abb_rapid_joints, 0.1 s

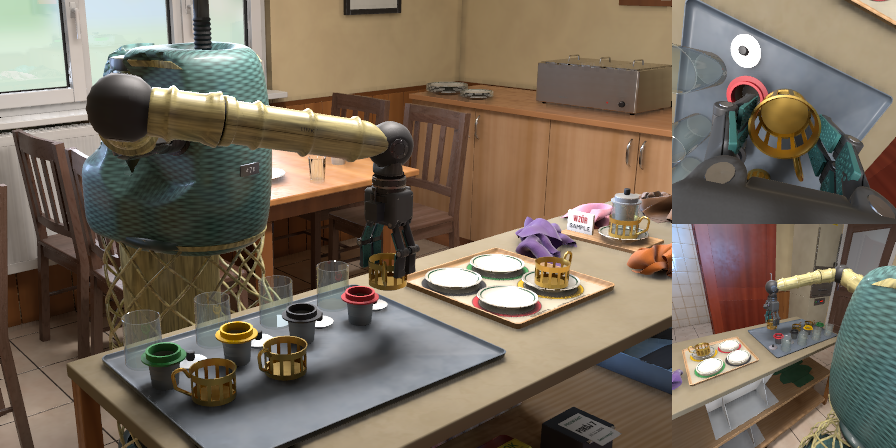R joints 109 40 69 106 -79 -79 -23, 721 -129 145, 0 -1 -100, 100 -7 0, 75. Torso joints 619. Base. Camera 1636 -1311 669, -63 72 -29, 75 66 -1
MoveAbsJ [108.5,39.8,69.3,106.2,-78.6,-78.6,-23.3], vmax, fine, tool0;
g_MoveTo 74.9;
Set_torso [619.4];
Set_base [0.0,0.0,0.0];

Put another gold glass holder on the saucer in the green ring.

MoveAbsJ [107.3,35.6,71.2,105.4,-78.6,-78.8,-35.6], vmax, fine, tool0;
g_MoveTo 70.3;
Set_torso [618.0];
